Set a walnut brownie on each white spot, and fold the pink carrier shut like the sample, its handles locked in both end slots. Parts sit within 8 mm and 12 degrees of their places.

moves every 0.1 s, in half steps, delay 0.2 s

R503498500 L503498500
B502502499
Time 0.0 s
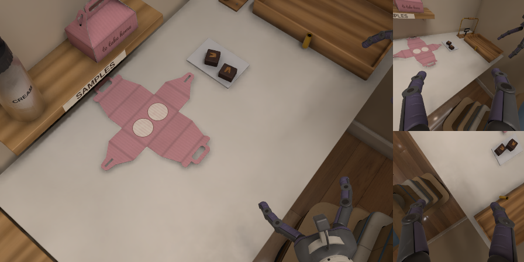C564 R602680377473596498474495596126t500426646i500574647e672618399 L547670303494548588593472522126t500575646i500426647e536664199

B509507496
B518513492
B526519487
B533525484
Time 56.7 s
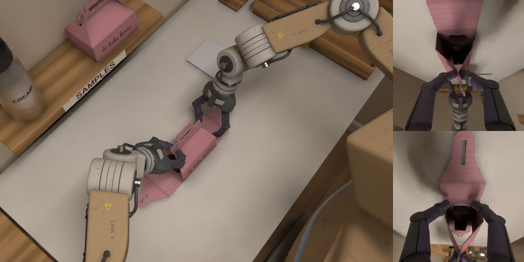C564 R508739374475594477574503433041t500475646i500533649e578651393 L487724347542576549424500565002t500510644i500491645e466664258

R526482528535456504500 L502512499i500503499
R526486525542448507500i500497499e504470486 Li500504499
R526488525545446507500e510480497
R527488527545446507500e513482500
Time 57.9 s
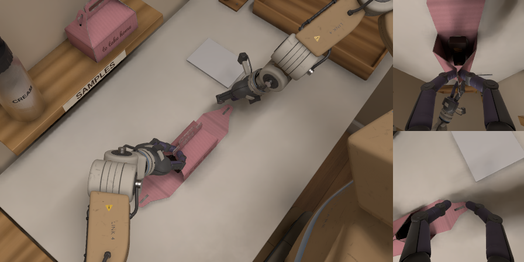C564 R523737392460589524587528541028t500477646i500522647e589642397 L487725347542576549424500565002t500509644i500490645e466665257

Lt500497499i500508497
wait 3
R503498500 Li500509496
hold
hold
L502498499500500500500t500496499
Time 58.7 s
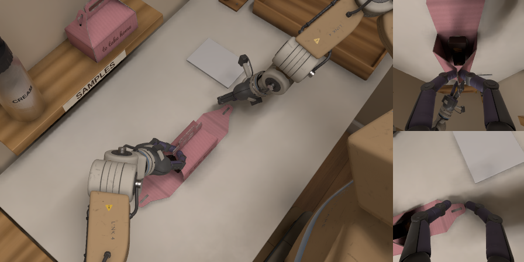C564 R523738392459588525586528543028t500477646i500522647e589643398 L487725347542576549424500565002t500509644i500491645e466665257

Li500510496
Li500510496
hold
hold
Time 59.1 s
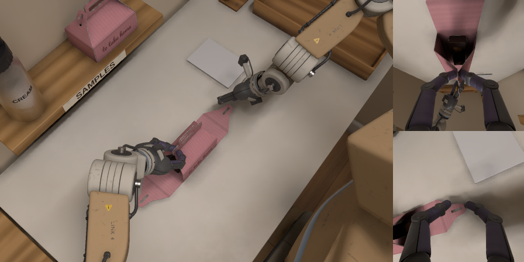C564 R523738392459588525586528543028t500477646i500522647e589643398 L487724347542576549424500565001t500509644i500491645e466665257

L502498499500500500500i500510495
hold
Lt500496498
hold
Lt500498498i500507496
L502504499t500501498i500504496
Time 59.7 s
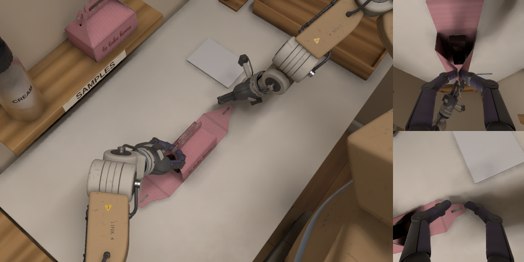C564 R523738392459588525586528543028t500477646i500522647e589643398 L487724347543576549425500566000t500509644i500492644e466665257

L502510496498498501500t500501499i500503497
L500512497t500501499i500502497
Lt500501500i500502498
Li500501499
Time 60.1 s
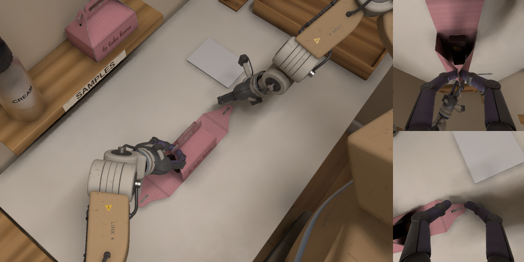C564 R524738392459588525586528543028t500477646i500522647e589643398 L488724347542576549424500565002t500510643i500492643e465665257

L502506496t500501501i500501500
Lt500506503i500494503
Lt500503502i500497502
Lt500500501i500500502
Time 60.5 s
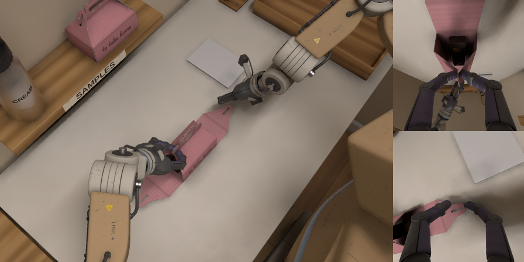C564 R524738392459588525586528543028t500477646i500522647e589643398 L488725348542576549424500565004t500511643i500491642e465666257

Li500502500
hold
hold
Lt500499499i500501500
